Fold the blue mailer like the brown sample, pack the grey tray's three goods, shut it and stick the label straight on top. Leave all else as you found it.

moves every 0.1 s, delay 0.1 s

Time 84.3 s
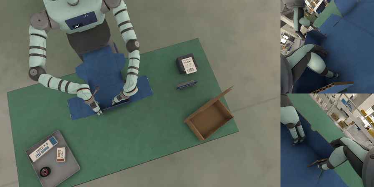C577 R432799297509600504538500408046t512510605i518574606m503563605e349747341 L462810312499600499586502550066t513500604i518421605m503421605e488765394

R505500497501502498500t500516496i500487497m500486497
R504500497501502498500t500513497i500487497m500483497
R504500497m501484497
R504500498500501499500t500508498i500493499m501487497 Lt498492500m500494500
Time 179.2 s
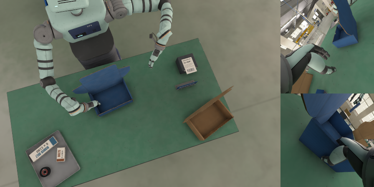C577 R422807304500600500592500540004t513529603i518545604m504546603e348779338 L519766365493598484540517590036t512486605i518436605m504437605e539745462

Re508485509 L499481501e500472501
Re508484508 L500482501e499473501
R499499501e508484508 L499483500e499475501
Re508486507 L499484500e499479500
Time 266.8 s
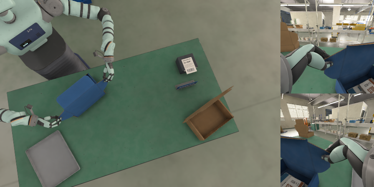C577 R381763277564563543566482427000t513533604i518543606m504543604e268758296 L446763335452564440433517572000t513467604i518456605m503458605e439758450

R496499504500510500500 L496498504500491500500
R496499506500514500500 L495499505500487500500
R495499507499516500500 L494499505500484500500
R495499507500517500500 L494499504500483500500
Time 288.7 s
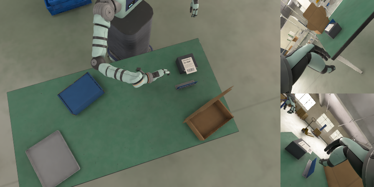C577 R544762346555582516578443524028t513519605i518560605m503560605e440757364 L600780471502600492478508597027t513481604i517441605m504441605e590710565

B515538503
B513534502
B511530502
B509524502
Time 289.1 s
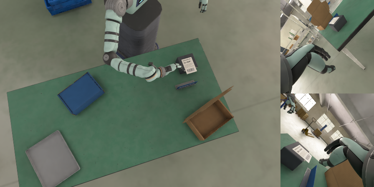C577 R558762353555582516578443524028t513519605i518560605m503560605e452757370 L614779478502600492477508597027t513481604i517441605m504441605e601710572

B507519502
B505514502
B503509501
hold
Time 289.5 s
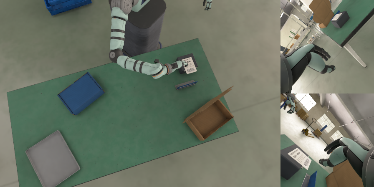C577 R567762358555582517578443525028t513519605i518560605m503560605e462757374 L622780483502600492477508597027t513481604i517441605m504441605e610710577

hold
hold
R499519497502500495500
R501538495503500490500
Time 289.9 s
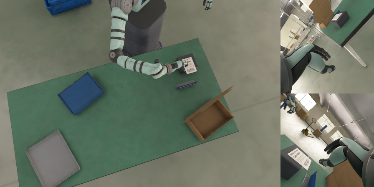C577 R566765357557580518576440524028t513519605i518560605m503560605e463760376 L621779483502600492477508597027t513481604i517441605m504441605e610710577

R501541495504501486500
R499535496505501485500
R498529498505501484500
R498523499505501485500
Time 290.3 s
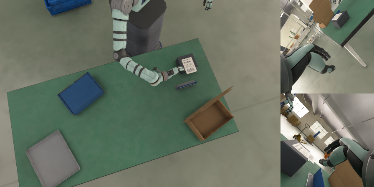C577 R567781355574564522561423519028t513519605i518560605m503560605e467777386 L621779483502600492477508597027t513481604i517441605m504441605e610710577

R499513500503500491500
hold
hold
hold
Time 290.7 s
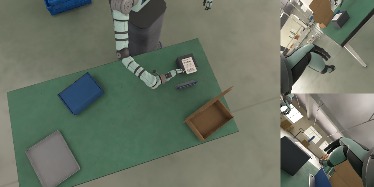C577 R567785355579557524555418516028t513519605i518560605m503560605e470781389 L621779483502600492477508597027t513481604i517441605m504441605e610710577

R506506503
R514513505
R517515505
R516514506
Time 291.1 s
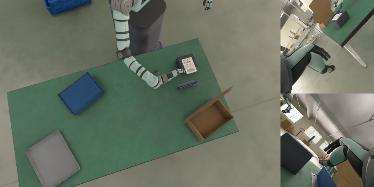C577 R572790356578557524555418517028t513519605i518560605m503560605e475782390 L621779483502600492477508597027t513481604i517441605m504441605e610710577

R515511506
R515507505
R514503505
R513500505
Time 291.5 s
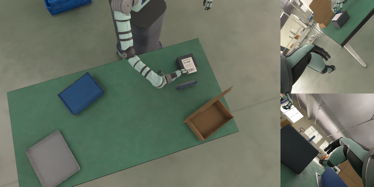C577 R579794358578557524555418516028t513519605i518560605m503560605e481783392 L621779483502600492477508597027t513481604i517441605m504441605e610710577

R512499505
R511499504
R507498503
hold
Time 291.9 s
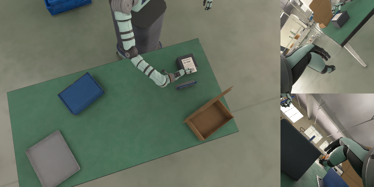C577 R584794360578557524555418516028t513519605i518560605m503560605e485782392 L621779483502600492477508597027t513481604i517441605m504441605e610710577

hold
R498498500
hold
hold
R499499500
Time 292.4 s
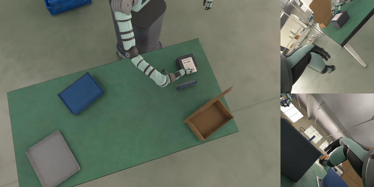C577 R584794360578557524555418516028t513519605i518560605m503560605e485782392 L621779483502600492477508597027t513481604i517441605m504441605e610710577

hold
R499498500
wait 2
Rt500504500i500498500m500497500
Rt500506500i500496500m500495500
hold
Rt500505500i500496500m500495500
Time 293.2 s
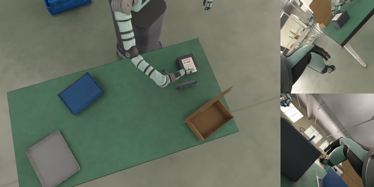C577 R584794360578557524555418516020t513524605i518557605m504556605e485782392 L621779483502600492477508597027t513481604i517441605m504441605e610710577

Rt500505500i500496500m500495500
Rt500505500i500496500m500495500
Rt500505500i500496500m500495500
Rt500505500i500496500m500495500
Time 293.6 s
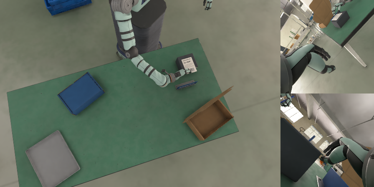C577 R584794360578557524555418516009t513530605i518552605m504550605e485782392 L621779483502600492477508597027t513481604i517441605m504441605e610710577

Rt500505500i500496500m500495500
Rt500505500i500496500m500495500
Rt500505500i500496500m500499500
Rt500501499i500496500
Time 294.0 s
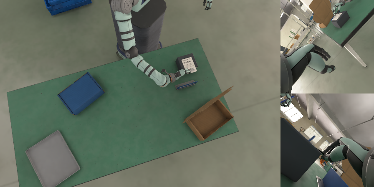C577 R584794360578557524555418517000t513534605i518547605m503547606e485782392 L621779483502600492477508597027t513481604i517441605m504441605e610710577

Ri500495500m500500499
Rt500505498i500498499m500496498
R499499500t500510497i499497498m500495498
Rt501514496i499495497m500495498
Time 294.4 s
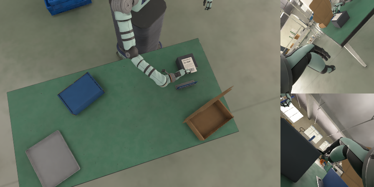C577 R584794360578557524555418516000t513535604i518546606m503546605e485782392 L621779483502600492477508597027t513481604i517441605m504441605e610710577

Rt501512496i499493497
hold
Rt501510496m501494497
hold
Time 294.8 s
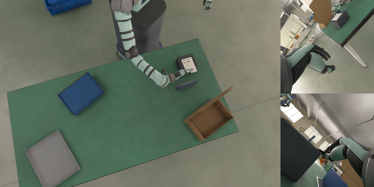C577 R584794360578557524555418517000t513537604i517546605m503546606e485782392 L621779483502600492477508597027t513481604i517441605m504441605e610710577

hold
hold
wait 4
R499498500
R499494500
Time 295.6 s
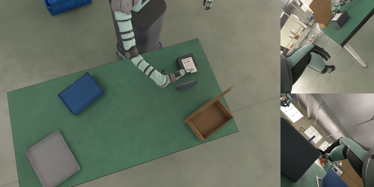C577 R584794360578557524555418517000t513537604i517546605m504546605e485782392 L621779483502600492477508597027t513481604i517441605m504441605e610710577

R499489500
R498484500
R498482500
R498482500e495495494
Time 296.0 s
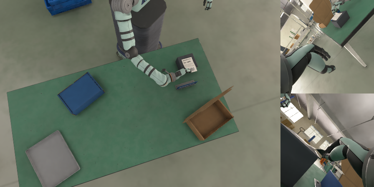C577 R584789360578558524555418517000t513537604i517546605m504546605e484781391 L621779483502600492477508597027t513481604i517441605m504441605e610710577

R499482501e495494493
R499479501
R499474500
R499472500
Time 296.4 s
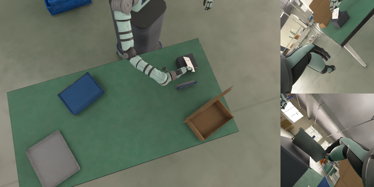C577 R584781360578558524555418516000t513537604i517546605m504546605e481779388 L621779483502600492477508597027t513481604i517441605m504441605e610710577

R499472501
R499472501
R499474501t500509497i500493497m500496499
R499483500
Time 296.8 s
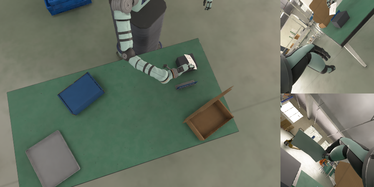C577 R584771360578558524555418517000t513537604i517546605m504546605e480776385 L621779483502600492477508597027t513481604i517441605m504441605e610710577

hold
hold
hold
B500499498
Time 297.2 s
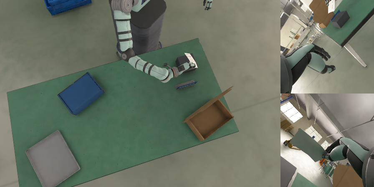C577 R584767360578557524555418516000t513537604i517546605m504546606e479774384 L621779483502600492477508597027t513481604i517441605m504441605e610710577

B500494490
B499487479
B498479468
B497472457
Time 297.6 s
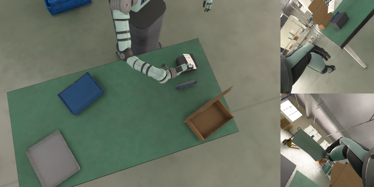C577 R576767354579558520556418514000t513537604i517546605m504546606e469774382 L619780476501600492481508598027t513481604i517441605m504441605e611710567

B496467448
B495462441
B495457434
B494454428
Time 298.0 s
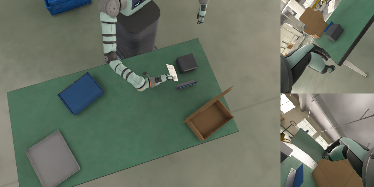C577 R538767333582557507557418505000t513537604i517546605m504546606e435774379 L600779446500600492498508600027t513481604i517441605m504441605e608710536

Rm500495497 B493452425
B493451423
B493451422
B493452424
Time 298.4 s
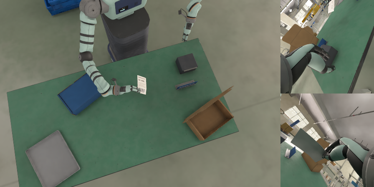C577 R481767316581557488557418491000t513537604i517546605m503545605e392774384 L568779411498600492521508598027t513481604i517441605m504441605e596710496

B494453427
B495456432
B495460438
B495465445
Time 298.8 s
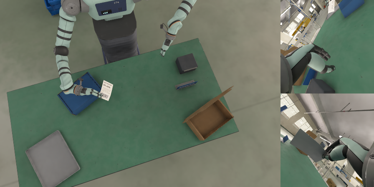C577 R426767311577557471553418479000t513537604i517546605m503545605e355774397 L531779386497600493541508591027t513481604i517441605m504441605e578710464

B496471454
B498477463
B499483474
B499490485
